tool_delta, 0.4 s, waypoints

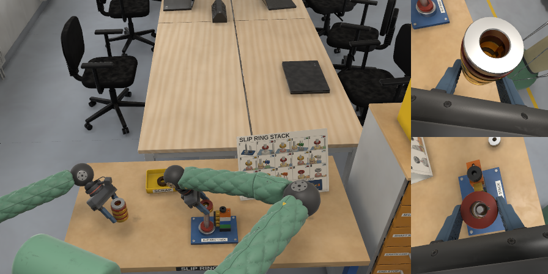R -34 1322 1114, 55 84 1, 2 0 -100, 56. L -373 1276 1040, 61 72 -34, -48 0 -88, 56. Base. Camera 1490, -2 65 76, 100 3 0

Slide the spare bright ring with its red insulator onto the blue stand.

R495500508501500499490 L501500498500500501486 B500500500
